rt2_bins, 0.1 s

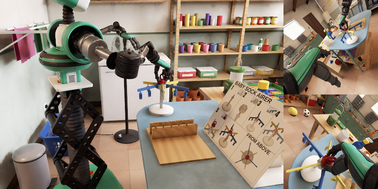R 444 -259 203, 2 2 -100, 99 -13 2, 29, tips 16 23 124, 26 66 126, 6 69 124, -10 42 56, -22 41 51. L 494 222 306, 8 -25 -97, -33 91 -26, 96, tips 15 12 123, 21 -106 124, 4 -106 125, -13 -107 122, -28 -104 102. Base. Camera -305 -1292 585, 48 81 -35, 86 -51 -1

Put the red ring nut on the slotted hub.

0 128 128 128 128 128 128 110 128 127 128 127 128 128 128 128 128 128 128 129 128 128 129 128 128 128 128 128 128 0 128 128 128 128 128 128 128 128 128 128 128 128 128 128 128 128 128 128
